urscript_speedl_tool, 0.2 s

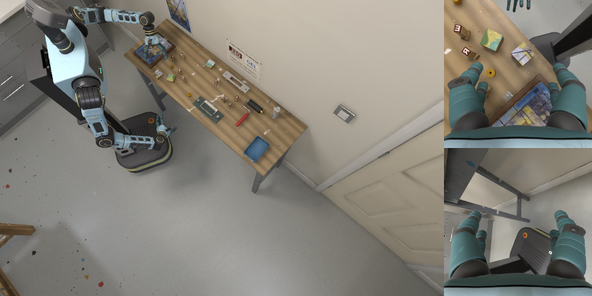R -445 1632 731, 5 54 84, 55 69 -47, 112, tips 19 -66 131, 19 66 131, -19 66 131, -19 -66 131. L -477 1404 1072, 4 85 -53, -100 0 -8, 110, tips 19 63 131, 19 -63 131, -19 -63 131, -19 63 131. Base. Camera 2324, -5 95 32, 100 5 0

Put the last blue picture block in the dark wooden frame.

speedl(in_tool([0.000, 0.000, 0.000, 0.00, 0.00, 0.00]), a=5) # right
rq_move(0) # right
set_thumb([0.000, 0.000, 0.000]) # right
set_index([0.000, 0.000, 0.000]) # right
set_middle([0.000, 0.000, 0.000]) # right
set_ring([0.000, 0.000, 0.000]) # right
speedl(in_tool([0.064, 0.009, 0.040, 0.38, 0.12, -0.60]), a=5) # left
rq_move(3) # left
set_thumb([0.000, 0.000, 0.000]) # left
set_index([0.000, 0.000, 0.000]) # left
set_middle([0.000, 0.000, 0.000]) # left
set_ring([0.000, 0.000, 0.000]) # left
set_base([0.000, 0.000, 0.00])
